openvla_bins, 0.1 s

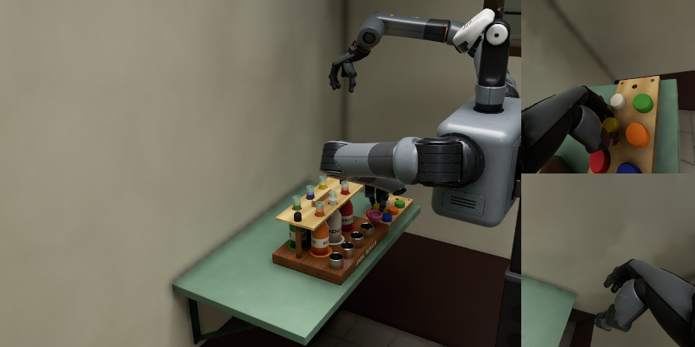R 286 -301 1973, 6 91 41, -65 -28 71, 50, tips 16 13 124, 27 80 125, 6 80 124, -13 40 66. L 405 107 1946, 5 91 41, 18 40 -90, 26, tips 17 -26 123, 25 -68 124, 6 -69 125, -13 -40 65. Base. Camera 960, -5 -91 -41

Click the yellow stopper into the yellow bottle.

128 128 128 128 128 128 133 128 128 128 128 128 128 128 128 128 128 128 128 128 127 128 128 128 128 29 128 131 130 128 126 129 128 127 129 128 128 127 128 128 128
